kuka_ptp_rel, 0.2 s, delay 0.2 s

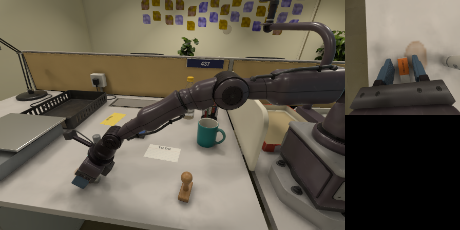R joints -5 87 0 35 2 20 -1, 679 61 21, 61 6 -79, 9 -100 -1, 44. Camera 374 376 415, 11 -88 -46, -99 -13 1

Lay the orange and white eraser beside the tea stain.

PTP_REL {A1 -0.45, A2 -4.93, A3 -1.02, A4 6.12, A5 -0.03, A6 -1.43, A7 0.99}
GRIP(48.4)
